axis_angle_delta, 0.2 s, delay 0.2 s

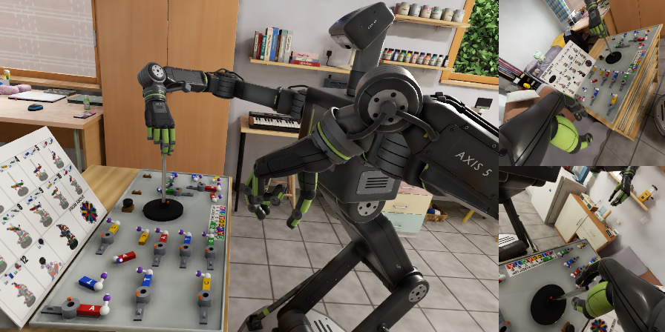R 493 -210 219, 0 0 -100, -18 98 0, 23, tips 15 28 124, 24 65 125, 6 66 125, -10 40 66, -21 39 59. L 365 328 309, 0 0 -100, -70 71 0, 31, tips 15 -24 125, 24 -70 126, 6 -70 125, -10 -40 66, -21 -39 59. Base. Camera 558 697 547, -32 -87 -37, -95 30 11

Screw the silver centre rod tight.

right position: -0.1 0.0 0.1; rotation: -0.33 0.80 0.50 0.3; gripper: 1.6; thumb: 0.0 0.5 0.0; index: 0.0 -0.5 0.0; middle: 0.0 -0.5 0.0; ring: 0.0 0.0 0.0; little: 0.0 0.0 0.0
left position: -0.1 -0.1 0.1; rotation: -0.43 -0.90 -0.11 0.1; thumb: 0.0 0.0 0.0; index: 0.1 0.0 0.0; middle: 0.0 -0.1 0.0; ring: 0.0 0.0 0.0; little: -0.1 0.0 -0.1
base: 0.0 0.0 0.0
